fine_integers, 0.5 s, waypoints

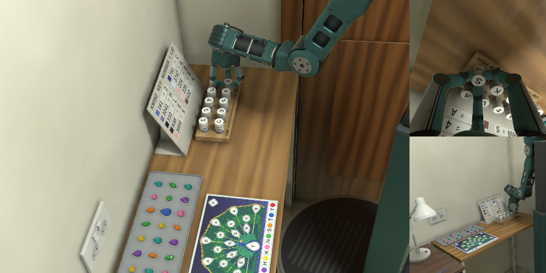R 501 -61 62, 1 0 -100, -41 91 -1, 20, tips 0 -17 151, 17 10 151, -16 9 150. Base. Camera -205 1067 1258, 40 -55 -74, -86 -51 -9
50053,-6116,6165,-6481,30626,-103,1993,0,-1730,15067,1690,976,15057,-1556,899,14985,0,0,0

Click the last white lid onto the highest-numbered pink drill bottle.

49883,-6147,7234,-6490,30753,2,1736,0,1069,13294,-1804,-1121,12358,1736,-1039,12446,5,0,-2
